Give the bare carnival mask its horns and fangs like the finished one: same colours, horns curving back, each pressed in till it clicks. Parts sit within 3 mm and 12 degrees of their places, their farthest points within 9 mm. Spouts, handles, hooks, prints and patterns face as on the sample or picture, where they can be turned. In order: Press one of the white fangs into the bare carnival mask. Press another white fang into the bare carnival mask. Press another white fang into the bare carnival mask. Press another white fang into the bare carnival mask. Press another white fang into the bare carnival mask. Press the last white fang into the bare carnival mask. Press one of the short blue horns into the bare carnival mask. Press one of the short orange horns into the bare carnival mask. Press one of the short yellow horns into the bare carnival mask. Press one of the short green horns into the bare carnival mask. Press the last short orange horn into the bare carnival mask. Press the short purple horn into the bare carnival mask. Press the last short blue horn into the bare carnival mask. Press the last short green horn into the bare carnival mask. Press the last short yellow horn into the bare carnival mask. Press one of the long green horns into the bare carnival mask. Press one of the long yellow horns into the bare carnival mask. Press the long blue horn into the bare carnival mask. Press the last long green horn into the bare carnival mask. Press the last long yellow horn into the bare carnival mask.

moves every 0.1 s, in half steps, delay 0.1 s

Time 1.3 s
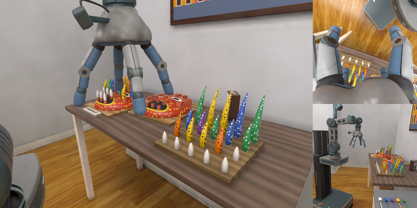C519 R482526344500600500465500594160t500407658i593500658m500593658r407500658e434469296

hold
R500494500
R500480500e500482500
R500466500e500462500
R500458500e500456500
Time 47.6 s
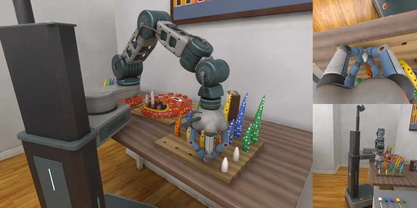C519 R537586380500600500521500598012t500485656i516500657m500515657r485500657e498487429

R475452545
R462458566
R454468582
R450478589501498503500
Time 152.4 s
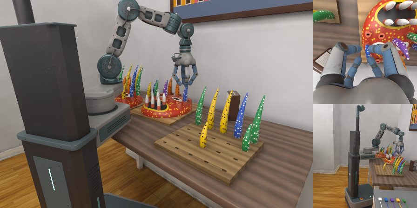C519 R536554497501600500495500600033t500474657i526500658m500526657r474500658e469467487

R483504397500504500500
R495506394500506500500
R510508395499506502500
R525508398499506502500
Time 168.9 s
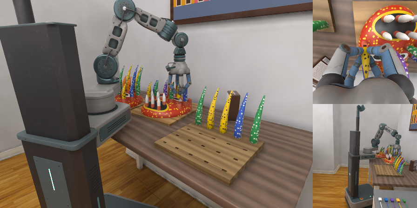C519 R528565495500600502494498600018t500482656i520500656m500519657r483500656e465466486

Rm502467479
Rm502467479
Ri468501479m502467478r529501481
Ri468501479m502467478r529501481
Ri468501479m502467478r529501481
R502506501501498503500i468501479m502467478r529501481
R502514501i468501479m502467478r529501481
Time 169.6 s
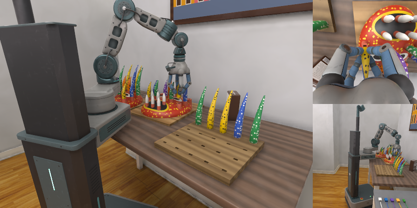C519 R528565495500600502494498600018t500482656i520500656m500519657r483500656e465466485

R502520501i468501479m502467478
R502520501498500504500i468501479m502467478
R502518501i468501479m502466478
R502516501i468501479m502466478
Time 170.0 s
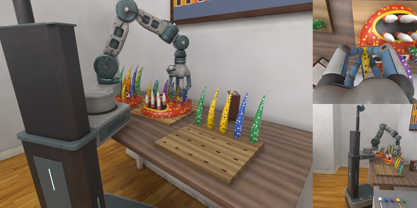C519 R528569495498600502493498600018t500482656i520500656m500519657r483500656e468468486

R500514500t501520489i468501479m502466478r529501480
R500512500t501520489i468501479m502467478r529501480
R500514500t501520489i468501479m503467478r529501481
R500514500t501520489i468501479m503466478r529501481
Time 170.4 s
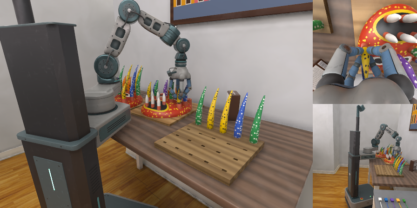C519 R529572495497600502493498600018t500482656i520500656m500519657r483500656e470469486

R500514500t501520489i468501479m503466478r529501481
R500514500t501520489i468501479m503466478r529501480
R500518500t501520489i468501479m503467478r529501480
R500522500t501520489i468501479m503467478r529501480
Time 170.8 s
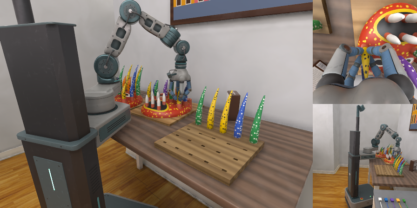C519 R529574495497600502493498600018t500482656i520500656m500519657r483500656e471469486

R500522500t500522488i469500481m500467479r529500481
hold
hold
R500510500
R500500500
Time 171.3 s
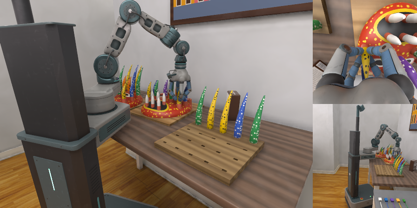C519 R529575495498600502493498600018t500483656i520500656m500519657r483500656e471469486

R500498500
Rt500517491i476500486m500474485r523500486
R500500500t500506497i491500496m500491496r508500496
R500502500t500499500i501500500m500501500r499500500
R500500500t500497500i503500500m500503500r497500500
R500496500t500500499i500500499m500500499r500500499
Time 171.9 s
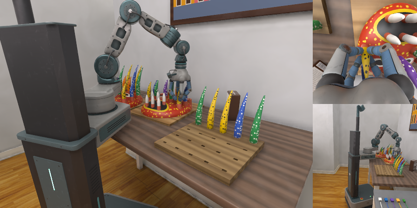C519 R529574495497600502493498600020t500481657i521500657m500521657r481500656e471469486

R501474503499498497500t500498499i501500499m500501499r499500499
R501448503496500494500t500497500i503500500m500503500r497500500
R501424503t500496500r497500500
R507412499t500496501i502500501r497500501
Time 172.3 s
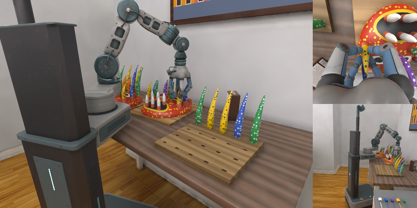C519 R529569495499600500493500600025t500479656i523500656m500523657r480500656e467467486

R522420480500502500500r497500501
R537438458500504500500t500498501m500501500r497500501
R553456435i501500500
R563466420501504503500r498500501
